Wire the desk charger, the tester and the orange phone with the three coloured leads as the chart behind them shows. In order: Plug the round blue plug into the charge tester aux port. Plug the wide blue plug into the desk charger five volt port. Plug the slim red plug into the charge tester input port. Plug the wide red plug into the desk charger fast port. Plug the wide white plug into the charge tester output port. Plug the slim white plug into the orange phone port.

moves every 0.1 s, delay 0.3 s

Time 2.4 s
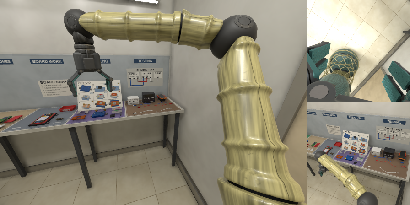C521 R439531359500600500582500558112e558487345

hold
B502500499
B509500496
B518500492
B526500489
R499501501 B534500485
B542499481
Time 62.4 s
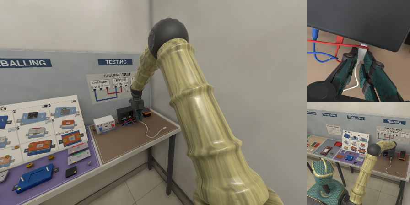C521 R469605440500600500580500559015e510490343

R497500504
R496499505
R495499507
R494500508
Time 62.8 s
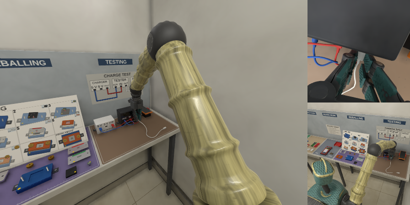C521 R467605442500600500580500559015e509491344

R493500509
R494500508
hold
hold
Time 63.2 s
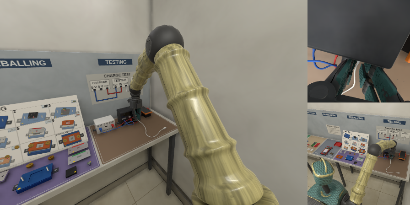C521 R466605444500600499580500560015e508493347

R498500502
R501500498
R501500497
hold
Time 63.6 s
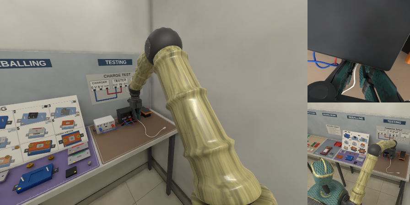C521 R466605443500600499580500559015e508493346

R501499499
hold
hold
R504499495
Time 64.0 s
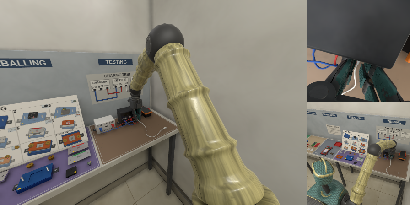C521 R467605443499600500580500559015e509492345

R507498491
R511497489
R510497491
R506500495
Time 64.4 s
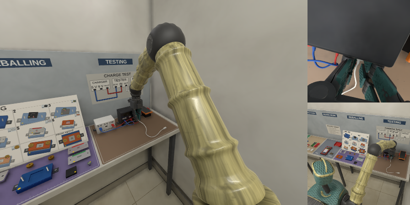C521 R468605441499600500580500560015e510490344

R501500499
hold
hold
R497499501
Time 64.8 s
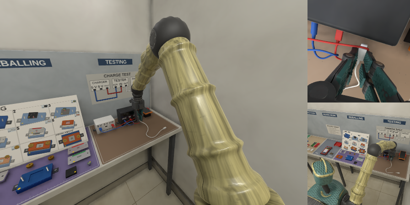C521 R470605439499600500580500559015e512488342

R495499502
R495500502
R495500503
R496500503
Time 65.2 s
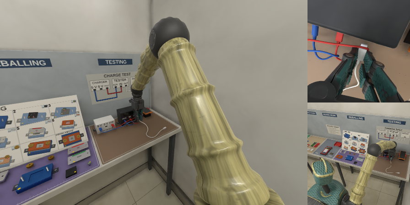C521 R469605440500600500580500559015e511489342

R497500504
R497500504
R497500505
R496500505
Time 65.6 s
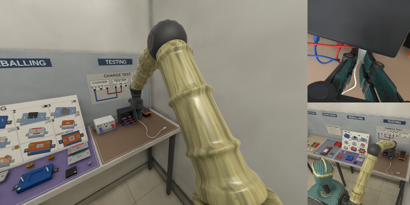C521 R468605441500600500580500559015e510490343

R494499508
R492500511
R490500514
R490500514
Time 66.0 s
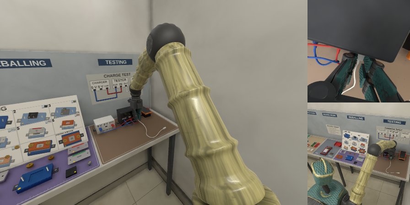C521 R467605442500600499580501560015e508492346

hold
hold
R497499503
R500499500
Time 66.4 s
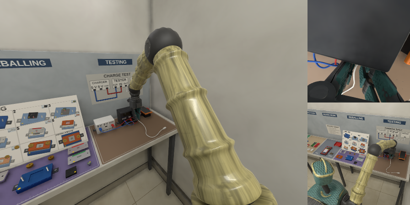C521 R465605444501600498580500560015e507494347

R500499500
hold
R500499500
hold
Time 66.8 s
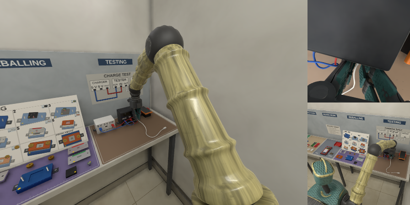C521 R466605444500600500581500559015e508492345

R500499500500500500510
R500499500500500500508
hold
hold
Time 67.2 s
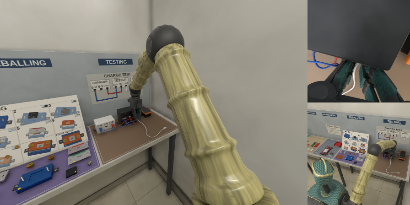C521 R466605443500600500580500559016e509492345

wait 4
R499499500
hold
hold
hold
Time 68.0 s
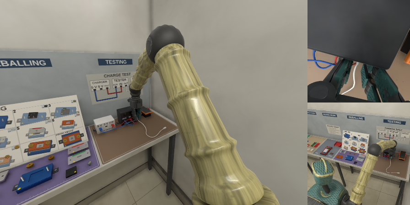C521 R466605444500600500580500560023e509492345

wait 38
R500500499
R504500495
R508500490
R510499487
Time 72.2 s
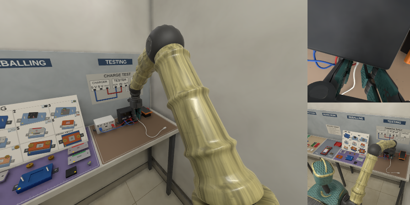C521 R466605443500600500580500559023e509492345

R509499487
R505500491
hold
hold
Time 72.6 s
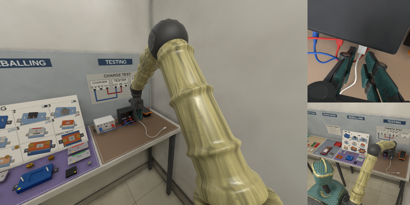C521 R470605439499600500580500559023e511488342

hold
R500499500500500500477
hold
hold
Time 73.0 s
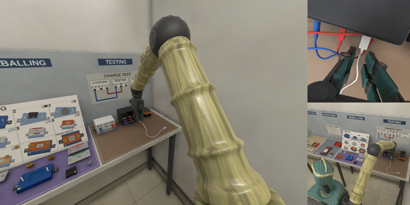C521 R470605438500600500580500559023e511488342

hold
hold
hold
hold
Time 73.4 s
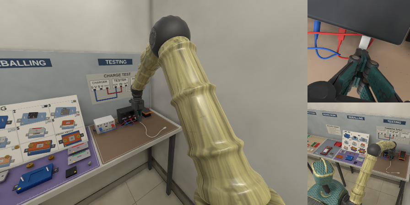C521 R470605438499600500580500559000e511488342

R498500502
R496500505
R495500506
R493500508
